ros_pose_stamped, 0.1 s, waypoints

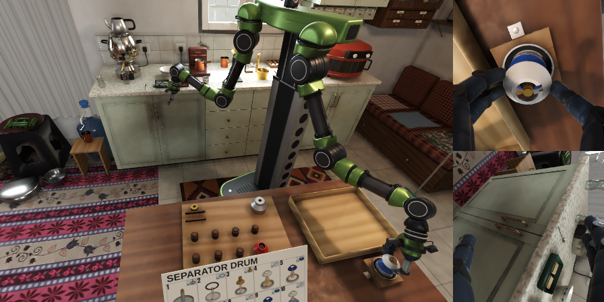R 445 -648 152, 50 -60 -62, 40 -47 79, 126, tips 0 -75 146, 12 74 147, -12 74 147. L 101 842 90, 0 0 -100, 68 74 0, 52, tips 0 34 145, 12 -35 147, -12 -34 146. Base. Camera 862 849 902, -43 -64 -64, -86 51 6
right_pose: {position: {x: 0.4447, y: -0.6477, z: 0.1516}, orientation: {x: 0.844, y: 0.310, z: 0.147, w: 0.412}}
right_gripper: {position: 0.1261}
right_thumb: {thumb_x: 0.0000, thumb_y: -0.0749, thumb_z: 0.1456}
right_index: {index_x: 0.0115, index_y: 0.0737, index_z: 0.1467}
right_middle: {middle_x: -0.0115, middle_y: 0.0737, middle_z: 0.1467}
left_pose: {position: {x: 0.1011, y: 0.8423, z: 0.0901}, orientation: {x: 0.364, y: 0.932, z: -0.002, w: 0.001}}
left_gripper: {position: 0.0516}
left_thumb: {thumb_x: 0.0000, thumb_y: 0.0342, thumb_z: 0.1453}
left_index: {index_x: 0.0115, index_y: -0.0346, index_z: 0.1468}
left_middle: {middle_x: -0.0115, middle_y: -0.0344, middle_z: 0.1465}
base: {forward: 0.0000, left: 0.0000, turn_left: 0.000}

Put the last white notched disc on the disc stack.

right_pose: {position: {x: 0.4454, y: -0.6482, z: 0.1509}, orientation: {x: 0.844, y: 0.311, z: 0.148, w: 0.411}}
right_index: {index_x: 0.0115, index_y: 0.0736, index_z: 0.1468}
right_middle: {middle_x: -0.0115, middle_y: 0.0736, middle_z: 0.1468}
left_pose: {position: {x: 0.1011, y: 0.8425, z: 0.0619}, orientation: {x: 0.367, y: 0.930, z: 0.003, w: -0.001}}
left_gripper: {position: 0.0379}
left_thumb: {thumb_x: 0.0000, thumb_y: 0.0262, thumb_z: 0.1435}
left_index: {index_x: 0.0115, index_y: -0.0271, index_z: 0.1458}
left_middle: {middle_x: -0.0115, middle_y: -0.0270, middle_z: 0.1455}
base: {forward: -0.0006, left: 0.0001, turn_left: 0.000}
